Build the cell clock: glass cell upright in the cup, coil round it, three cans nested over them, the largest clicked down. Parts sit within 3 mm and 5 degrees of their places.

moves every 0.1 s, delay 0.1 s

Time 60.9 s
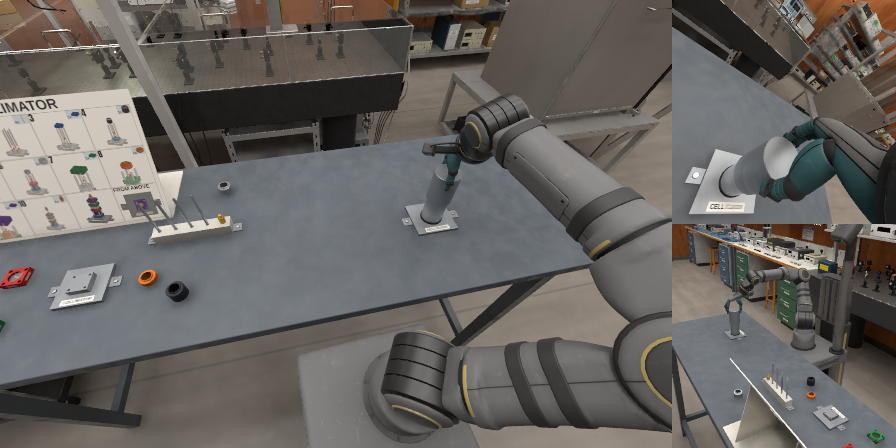C551 R557601360501600500529500596052t511508604i519573608m504572605e567561257

R500532500e502502500
R500532500
R500527500
R499521500
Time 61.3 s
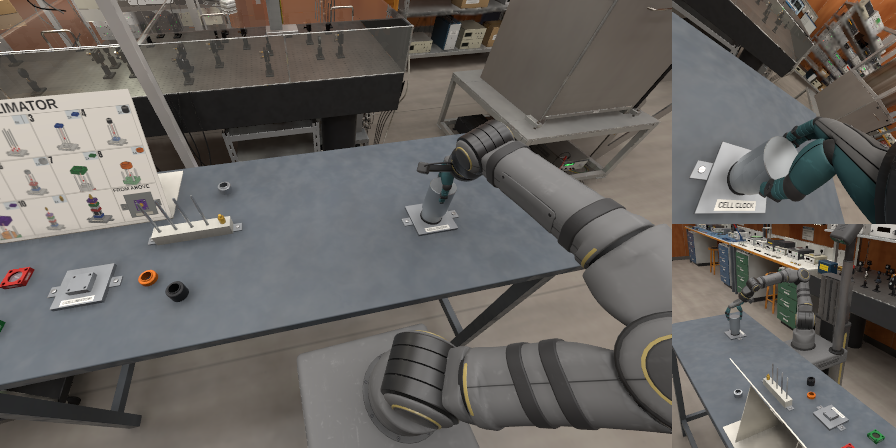C551 R557611360501600500529500596052t511508604i519573608m504572605e568561257

R500515501
R500510501
R500508501
R500508500
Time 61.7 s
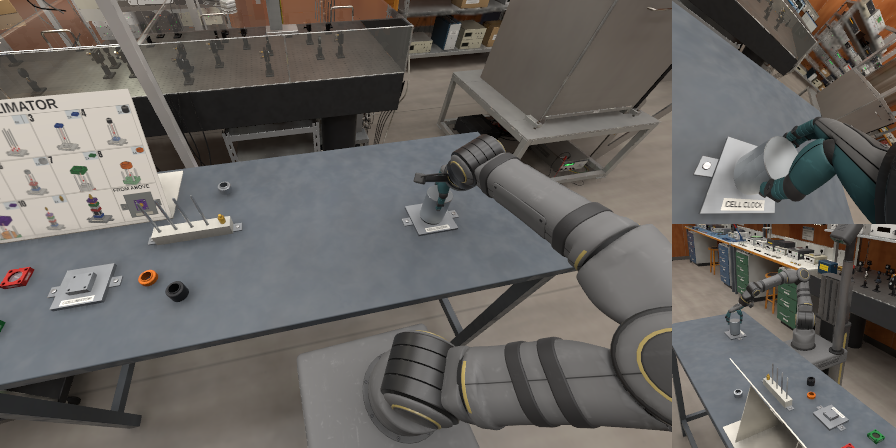C551 R557617360501600500529500596052t511508604i519573608m504572605e567561257

R500509500e501501502
R500510500e502501502
R500512501
R500513501t503538490i498489500
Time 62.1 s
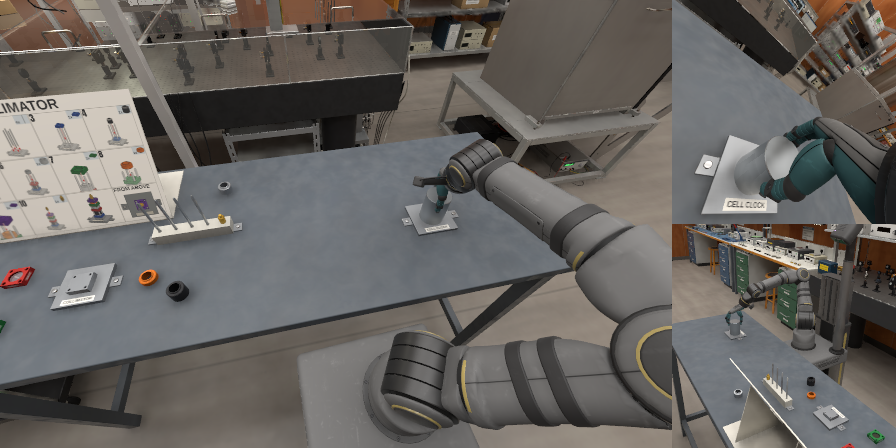C551 R557618360501600501529499596052t511508604i519573608m504571605e567561258

R500514500t505539489i499488500m500477494
R500513500
hold
hold
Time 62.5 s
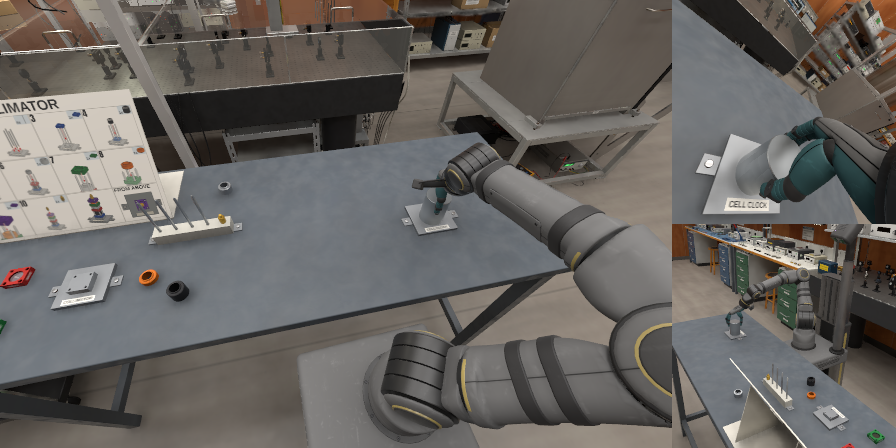C551 R557620360501600501529499596052t511508604i520573608m504571605e567561258

hold
R500505500
R500502500
R500499500
R500498500
R499497501
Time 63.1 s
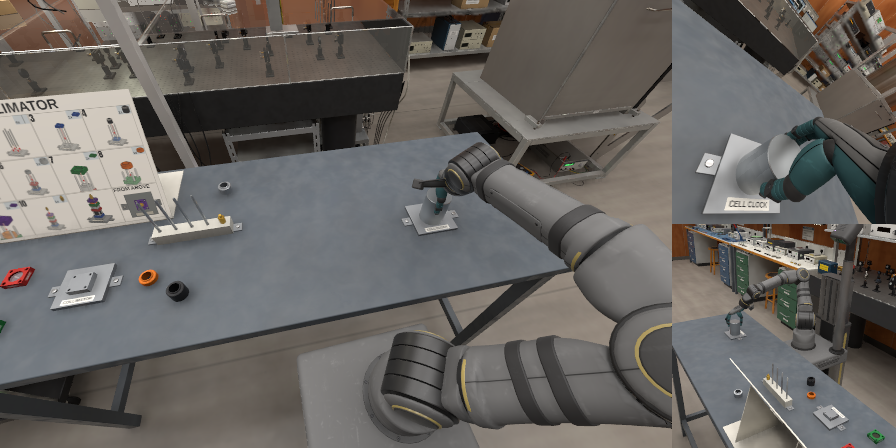C551 R557619360501600501529499596052t511508604i520573608m504571605e567561258

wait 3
R499499501t502521497i499494500m501488498
Rt500501500i500499500m500499500
R500498500t500499500i500501500m500501500
R500495500t500499500i500502500m500501500
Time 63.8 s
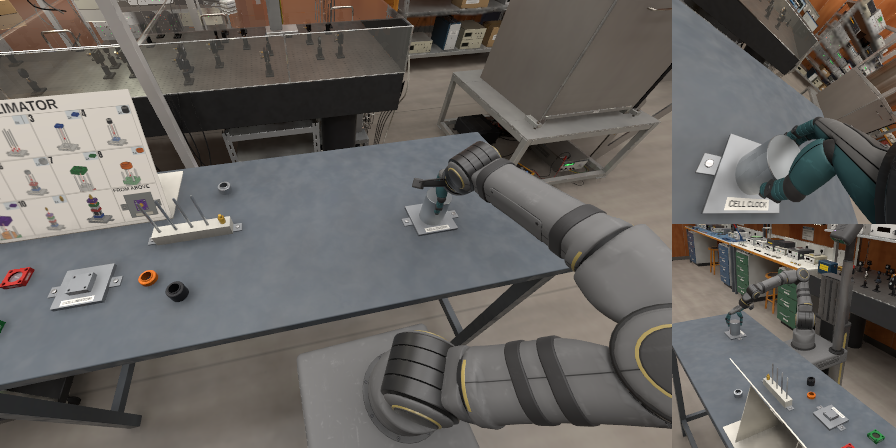C551 R557619360501600500529500596053t511507604i520573607m504572605e567561258

R500486500t500499500i500502500m500502500
R499476500t500498500i500502500m500502500
R499463499t501490499i500508499m500508500e503503497
R498454496t502486499i500510498m501512500e503503496
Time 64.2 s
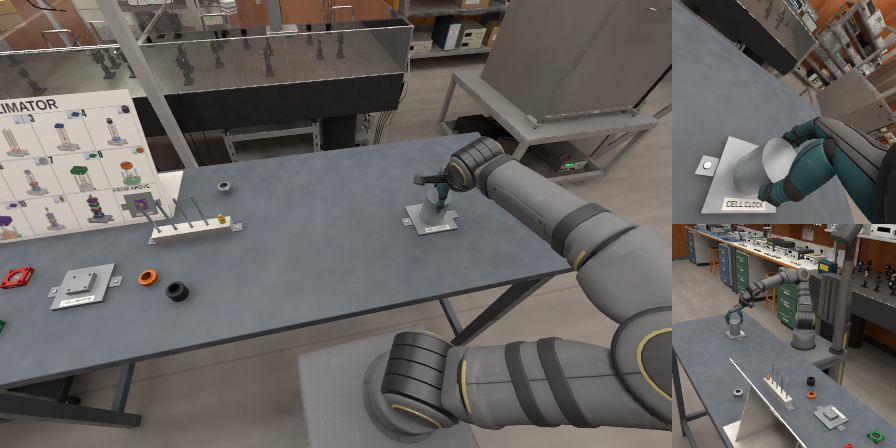C551 R557616360501600500529499596058t511505604i520576607m504575605e567561257

R497452491t502489500i500509498m501510500e502504493
R496457487t501495500i500506498e500503491
R496468486i500504499m501501500e500503491
R496478488
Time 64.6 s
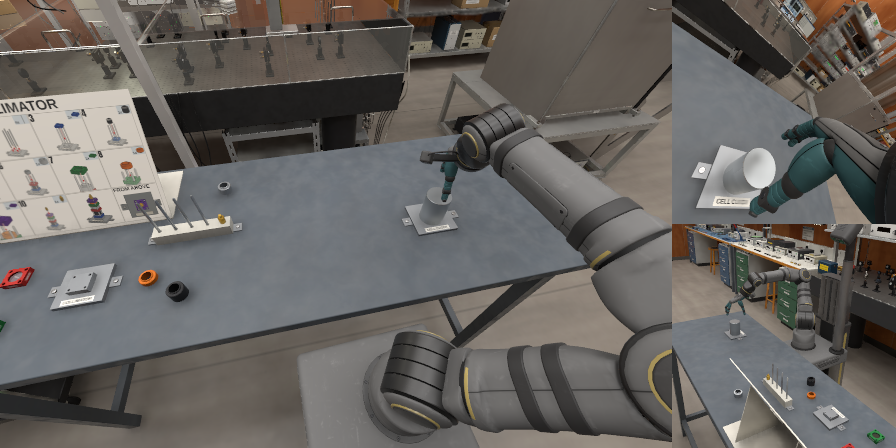C551 R556601357501600500529499596081t512492604i520586605m505586605e568562255

R497488492i500503499
hold
hold
Ri500499501
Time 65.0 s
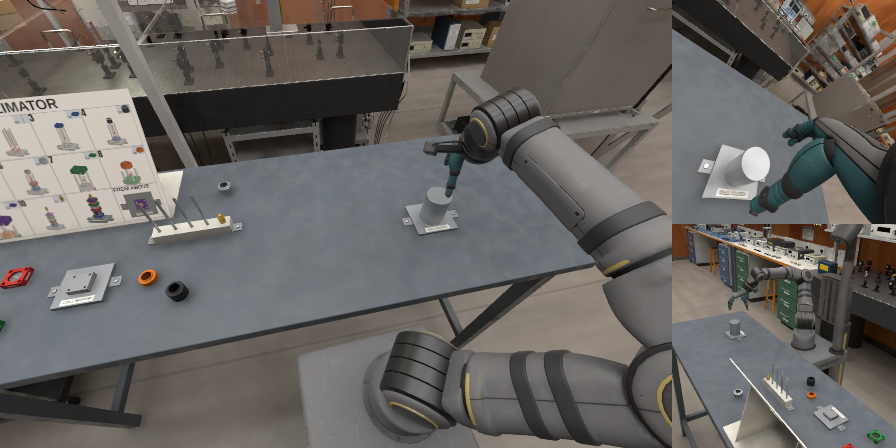C551 R555595354501600500529499596081t512493604i520589604m505586605e568562253

Ri500497501
Ri500497501
hold
hold
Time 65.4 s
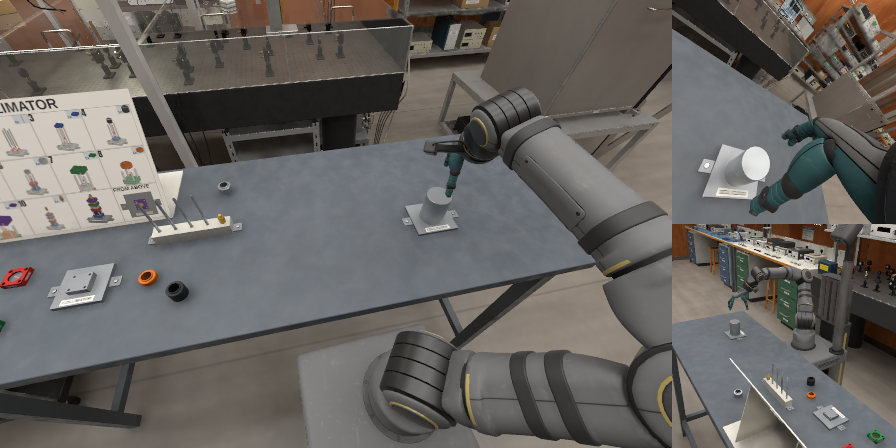C551 R555595354501600500529500596081t512493604i520585606m505586605e568562253

hold
hold
hold
hold
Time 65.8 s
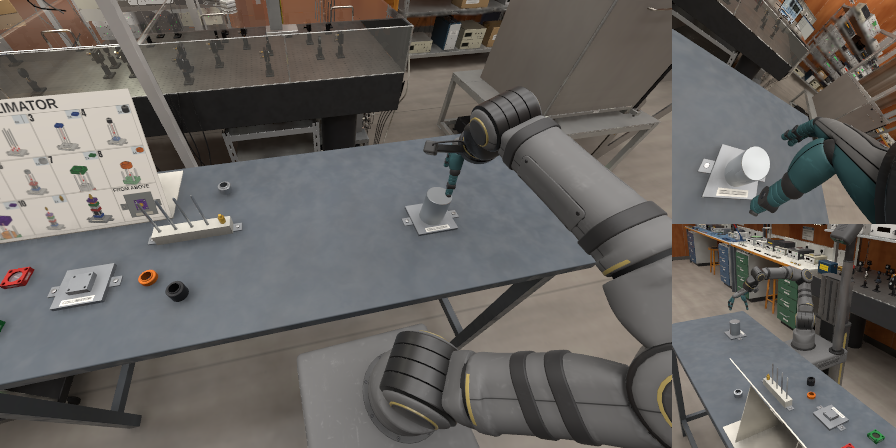C551 R555595354501600500529500596080t512493604i520585606m505586605e568562253

hold
hold
hold
hold
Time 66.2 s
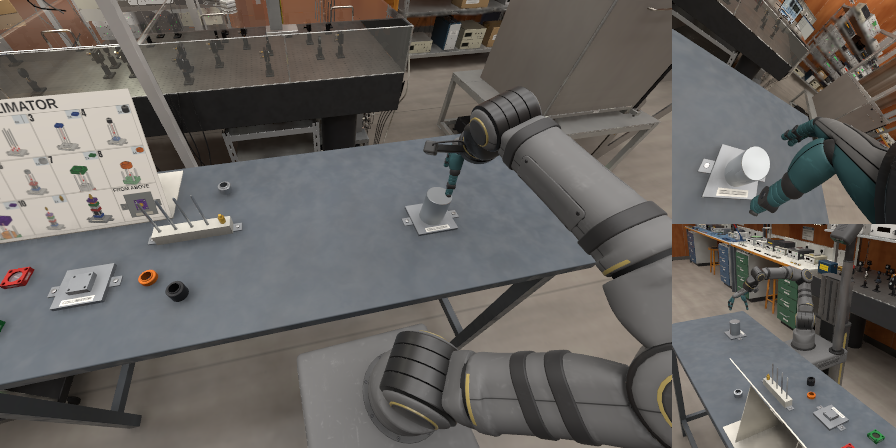C551 R555595354501600500529500596080t512493604i520585606m505586605e568562253

done
